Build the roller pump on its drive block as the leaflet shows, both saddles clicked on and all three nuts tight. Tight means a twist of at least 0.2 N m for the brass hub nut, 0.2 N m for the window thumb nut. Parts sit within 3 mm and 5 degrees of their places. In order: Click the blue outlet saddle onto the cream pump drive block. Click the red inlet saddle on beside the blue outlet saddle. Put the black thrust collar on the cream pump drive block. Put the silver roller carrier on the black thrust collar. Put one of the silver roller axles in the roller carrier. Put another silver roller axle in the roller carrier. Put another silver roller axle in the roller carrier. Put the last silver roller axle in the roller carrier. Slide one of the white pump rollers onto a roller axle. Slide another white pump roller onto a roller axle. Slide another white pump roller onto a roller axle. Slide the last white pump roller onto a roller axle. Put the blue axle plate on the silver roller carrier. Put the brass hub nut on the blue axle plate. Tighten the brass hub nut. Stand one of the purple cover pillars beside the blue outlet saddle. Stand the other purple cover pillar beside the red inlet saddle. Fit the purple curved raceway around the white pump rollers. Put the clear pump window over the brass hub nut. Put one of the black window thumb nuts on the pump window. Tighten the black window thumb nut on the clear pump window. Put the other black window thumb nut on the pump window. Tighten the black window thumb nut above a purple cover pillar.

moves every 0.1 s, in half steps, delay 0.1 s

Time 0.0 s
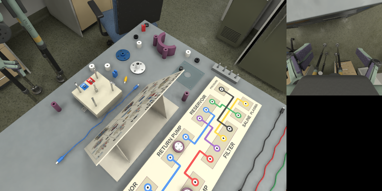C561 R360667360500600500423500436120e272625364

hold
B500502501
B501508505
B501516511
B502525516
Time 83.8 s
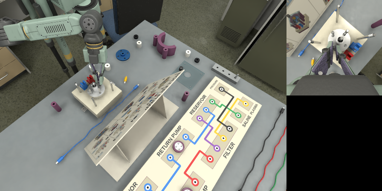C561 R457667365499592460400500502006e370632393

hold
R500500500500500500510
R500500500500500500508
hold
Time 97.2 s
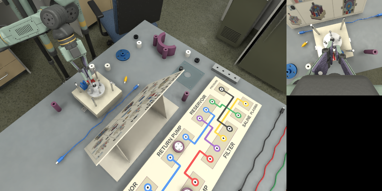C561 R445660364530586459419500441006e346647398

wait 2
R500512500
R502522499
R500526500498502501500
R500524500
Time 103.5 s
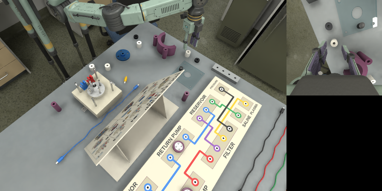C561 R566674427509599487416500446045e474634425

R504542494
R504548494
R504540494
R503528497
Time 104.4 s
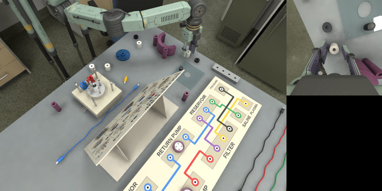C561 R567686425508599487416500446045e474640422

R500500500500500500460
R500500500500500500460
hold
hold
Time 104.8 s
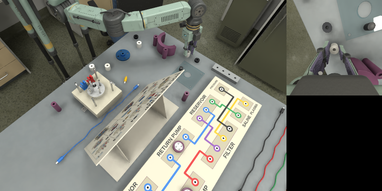C561 R567686425508599487416500446026e474640422

hold
hold
hold
hold
R497480503
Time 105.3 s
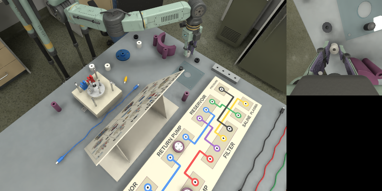C561 R567686425508599487416500446026e474640422

R493460503
R473440492
R449432476
R428442456
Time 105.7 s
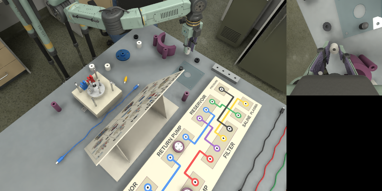C561 R565678425509599486416500446026e472636421

R417456446
R409468438501498502500
R409474438
R412474439
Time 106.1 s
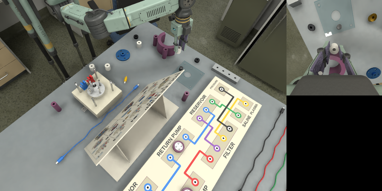C561 R548668414509599486416500446026e456630406

R412474439
R410474440501498502500
R409476438
R409474436
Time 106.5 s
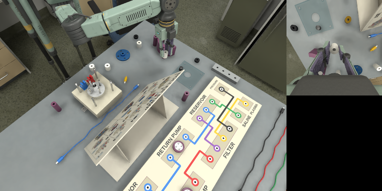C561 R529663402509599486417500445026e438627395

R409474436
R409474438501498502500e418502475
R412474439
R411474437
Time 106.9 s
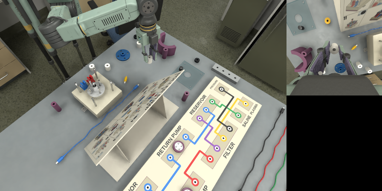C561 R510657389509599487417500444026e419626389

R412474439
R412476439500498500500
R411474437
R413474441
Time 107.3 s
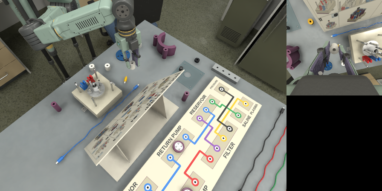C561 R491652375509599487418500443026e402626386

R413476441499498503500
R411480437
R411490437e431486517
R421510446e433490517
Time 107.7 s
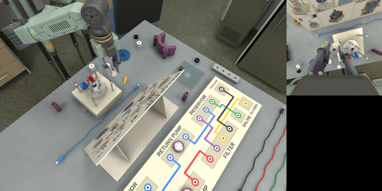C561 R472647362509599487419500442026e387627387

R434528456
R461536473
R486530488
R499516498
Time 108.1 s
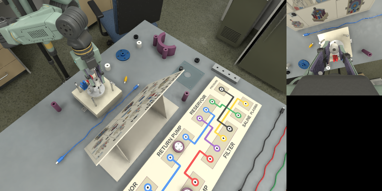C561 R458651353509599487419500442026e375628389

hold
hold
R500500500500498500500
hold
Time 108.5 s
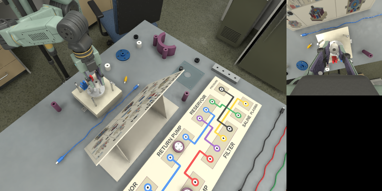C561 R458653353509599487419499442026e375629389

R500500500500500500500
hold
hold
R500514500
R498528501
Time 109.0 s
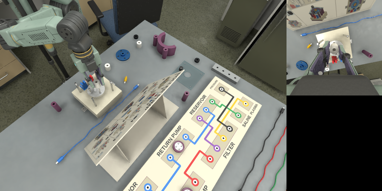C561 R458653353509599487419499442026e375629389

R498532501
R501530502
R500540500
R500550500
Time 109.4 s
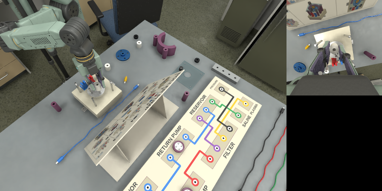C561 R458659353509599487419499441026e373632388

R500544500
R500528500
R500514500
hold
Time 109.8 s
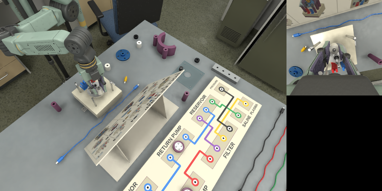C561 R458668353509599487419499442026e371637387

hold
hold
R500502500500502500510
R500502500500502500508
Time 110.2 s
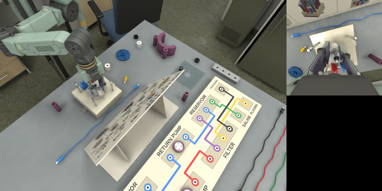C561 R458668353509599487419499442026e371637387

hold
hold
hold
hold
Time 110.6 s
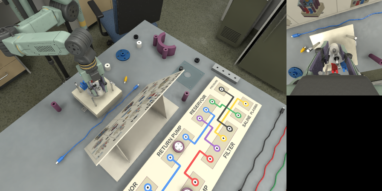C561 R458669353509599487418499442034e371637387

hold
hold
hold
R500482500
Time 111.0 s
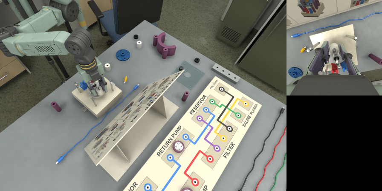C561 R458669353509599487418499442034e371637387

R501462502
R502434506
R506416515502502499500
R519420542504510500500
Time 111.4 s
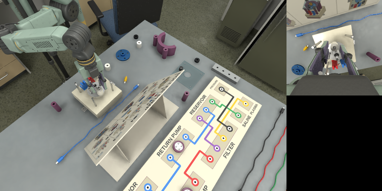C561 R458661353509599487418500442034e373633388

R532442567504516500511
R541476585504520500500
R544504590505520502500
R545522594507522501500
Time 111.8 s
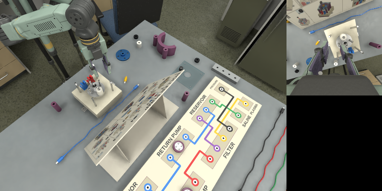C561 R464649366508599489413501451039e378624390

R545528592506522500500
R544530590506520500500
R543530588507520501500e536484503
R545532592507522501500
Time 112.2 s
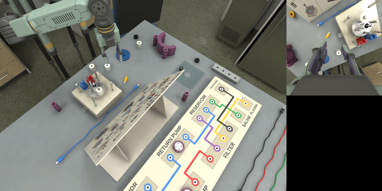C561 R474654385506599491406502465045e385622389

R545532592507522501500
R543530588506520500500e556502494
R544530590504520500500e564514488
R544530590505522502500e568506496
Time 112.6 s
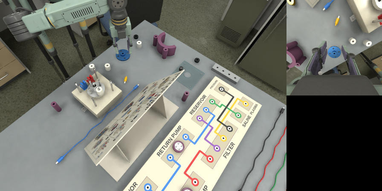C561 R483661405503600494402502481045e395619390

R545530592505522502500e575512497
R544530590504522500500e577520498
R543530588506520500500
R539532583505518502500e571510510
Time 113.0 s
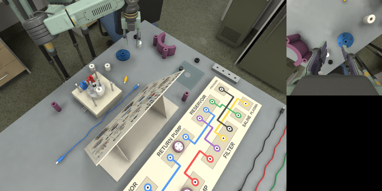C561 R492667424501600497400501496045e411622389

R533530571505516502500e569528504
R522528543503512501500e545530499
R511524521502506499500
R503512507
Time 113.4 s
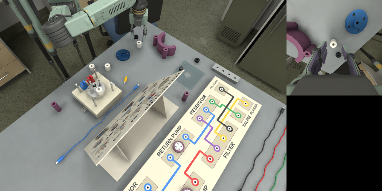C561 R499674438499600500400499508045e425626390

R501504502
R500500500
hold
hold
hold
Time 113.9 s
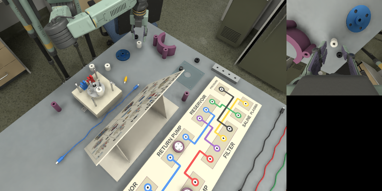C561 R500675440500600500400500509045e425627390

hold
R502514499
R502528499
R500542500
R498546501
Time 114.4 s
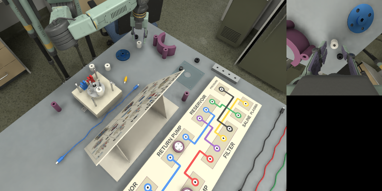C561 R500679439500600500400500509045e426628390

R500540500
R500526500
R501512502
hold
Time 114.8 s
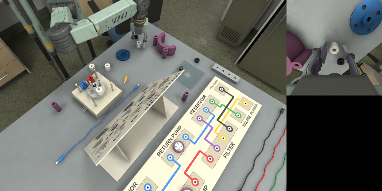C561 R500687440500600500400500509045e426631388

R500500500
R499500498500500500460
R500500500500500500460
R500500500500500500460
R500500500500500500460
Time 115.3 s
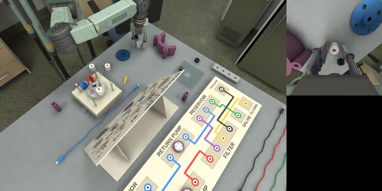C561 R500687440500600500400500509040e426632388

hold
hold
hold
hold
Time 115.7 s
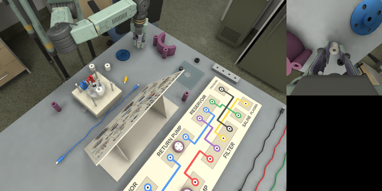C561 R500687440500600500400500509025e426632388

hold
hold
R500480500
R498460496
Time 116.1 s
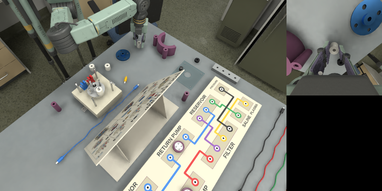C561 R500687440500600500400500509025e426632388

R487440475
R470432449500502500500
R459440426
R451454412500502500500
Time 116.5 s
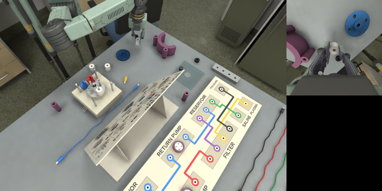C561 R498677436500600500400500509025e420628388

R448468407501504502500
R448472407
R448472405498502501500
R448472407498502501500
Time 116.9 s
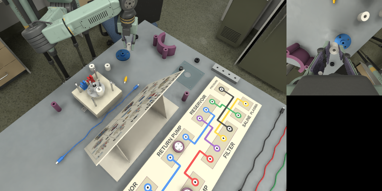C561 R486667415500600501401500511025e404629385

R448472407e434486508
R448472407499504503500e435472516
R448472407498504501500e445480514
R448472407
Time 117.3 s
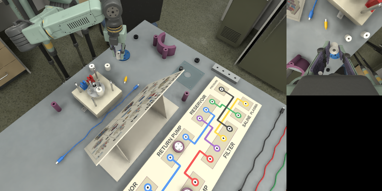C561 R475661395500600501401500513025e389627387

R448472407498502501500
R449472408498504501500
R453476411e471474519
R457482422e475470519
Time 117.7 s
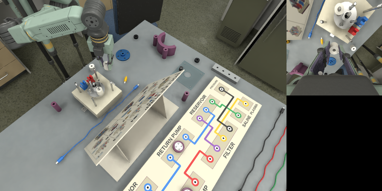C561 R464655375500600500401500515025e381627388

R470496448498502501500e486490508
R483510470e492504501
R495510487
R499502498500500500500
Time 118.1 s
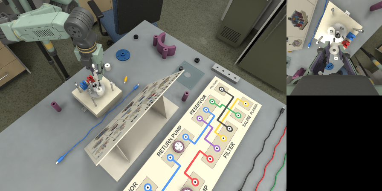C561 R457654363500600500401500516025e377624390

hold
hold
hold
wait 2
R502514499
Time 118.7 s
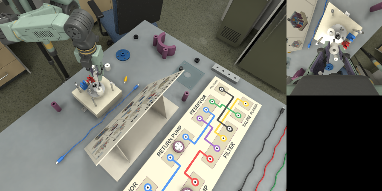C561 R457654363500600500401500516025e377624390

R502528499
R502532499
R500530500
R500540500
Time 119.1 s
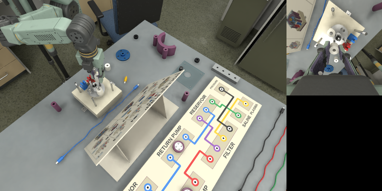C561 R457658362500600500401500516025e376626390

R500550500
R500544500
R500530500
hold
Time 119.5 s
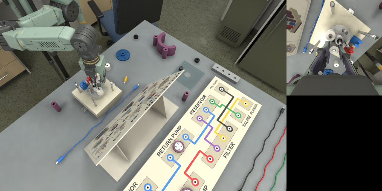C561 R457668362500600500401500516025e374631388

R500504500
hold
hold
R500502500500502500510
